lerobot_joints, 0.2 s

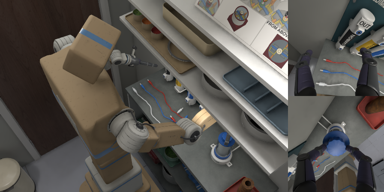R joints 51 7 -16 48 68 -108 80, 497 -354 204, 0 0 -100, -78 -62 0, 50, tips 0 -34 146, 0 33 147. L joints -8 6 8 112 -22 -50 134, 461 299 187, 79 -7 -61, 20 -91 36, 126, tips 0 75 146, 0 -74 147. Torso joints 730. Base. Camera -215 -782 1556, 31 52 -80, 83 -56 -4
{"right_j1.pos": 50.9, "right_j2.pos": 7.2, "right_j3.pos": -16.0, "right_j4.pos": 48.0, "right_j5.pos": 67.7, "right_j6.pos": -108.1, "right_j7.pos": 79.7, "right_grip.pos": 40, "right_thumb_x.pos": 0.0, "right_thumb_y.pos": -33.7, "right_thumb_z.pos": 145.7, "right_index_x.pos": 0.0, "right_index_y.pos": 33.0, "right_index_z.pos": 146.5, "left_j1.pos": -7.7, "left_j2.pos": 6.5, "left_j3.pos": 7.7, "left_j4.pos": 112.4, "left_j5.pos": -22.3, "left_j6.pos": -50.5, "left_j7.pos": 133.7, "left_grip.pos": 100, "left_thumb_x.pos": 0.0, "left_thumb_y.pos": 74.5, "left_thumb_z.pos": 146.0, "left_index_x.pos": 0.0, "left_index_y.pos": -74.1, "left_index_z.pos": 146.5, "t1.pos": 729.7, "forward.pos": 0.0, "left.pos": 0.0, "turn_left.pos": 0.0}

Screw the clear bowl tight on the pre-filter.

{"right_j1.pos": 48.6, "right_j2.pos": 8.1, "right_j3.pos": -14.6, "right_j4.pos": 52.9, "right_j5.pos": 59.8, "right_j6.pos": -108.7, "right_j7.pos": 67.5, "right_grip.pos": 46, "right_thumb_x.pos": 0.0, "right_thumb_y.pos": -36.7, "right_thumb_z.pos": 145.7, "right_index_x.pos": 0.0, "right_index_y.pos": 37.6, "right_index_z.pos": 146.5, "left_j1.pos": -7.6, "left_j2.pos": 6.5, "left_j3.pos": 7.7, "left_j4.pos": 112.3, "left_j5.pos": -22.3, "left_j6.pos": -50.5, "left_j7.pos": 133.7, "left_grip.pos": 100, "left_thumb_x.pos": 0.0, "left_thumb_y.pos": 74.6, "left_thumb_z.pos": 146.0, "left_index_x.pos": 0.0, "left_index_y.pos": -74.1, "left_index_z.pos": 146.5, "t1.pos": 729.7, "forward.pos": 0.1, "left.pos": 0.0, "turn_left.pos": 0.0}
